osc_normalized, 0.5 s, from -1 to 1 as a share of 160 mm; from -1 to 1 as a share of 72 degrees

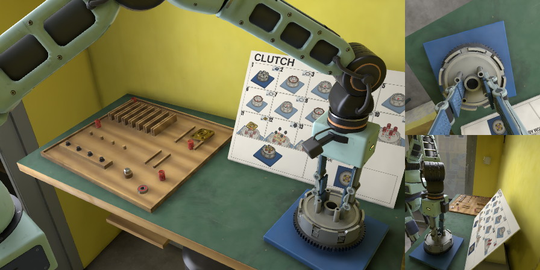R 544 -350 97, 0 -1 -100, -3 100 -1, 36. Base. Camera 8 -545 610, 59 60 -54, 69 -72 -6

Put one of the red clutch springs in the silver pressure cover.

[-0.017, 0.042, 0.222, 0.000, -0.001, 0.004, 0.47, 0.000, 0.000, 0.000]
